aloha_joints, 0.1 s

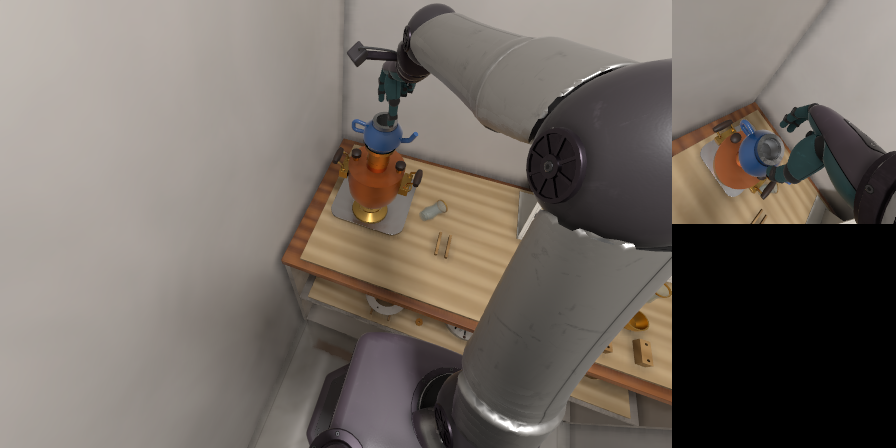R joints -29 22 -3 86 -1 36 3, 571 269 408, -1 0 -100, 92 40 -1, 67, tips 15 6 125, 24 88 125, 6 88 126, -10 40 66, -21 39 60. Torso joints 747. Base. Camera 6 179 856, 48 18 -86, 35 -94 0
[-0.501, 0.384, -0.048, 1.504, -0.014, 0.621, 0.058, 0.70, 0.015, 0.006, 0.125, 0.024, 0.088, 0.125, 0.006, 0.088, 0.126, -0.010, 0.040, 0.066, -0.021, 0.039, 0.060, 0.747, 0.000, 0.000, 0.000]

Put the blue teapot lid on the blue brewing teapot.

[-0.422, 0.341, -0.029, 1.535, 0.032, 0.633, -0.031, 0.46, 0.015, 0.017, 0.124, 0.024, 0.076, 0.125, 0.006, 0.075, 0.126, -0.010, 0.040, 0.066, -0.021, 0.039, 0.060, 0.747, 0.000, 0.000, 0.000]
